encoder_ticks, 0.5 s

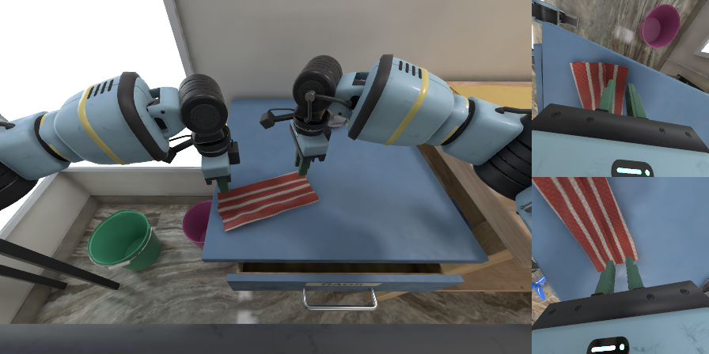R joints 114 23 -83 89 -95 94 -34, 541 -86 187, -1 0 -100, 99 17 -1, 20. L joints 112 28 -83 102 84 -94 -7, 495 98 178, -1 0 -100, 99 17 -1, 20. Torso joints 356. Base. Head 0 52. Camera 207 0 571, 62 0 -79, 0 -100 0
3348,2309,1099,3062,963,3119,1664,20,3323,2370,1103,3207,2999,976,1964,20,356,0,0,2048,2048,2639

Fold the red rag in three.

3347,2302,1097,3045,961,3116,1643,16,3321,2369,1103,3205,2998,977,1978,16,356,0,0,2048,2048,2638
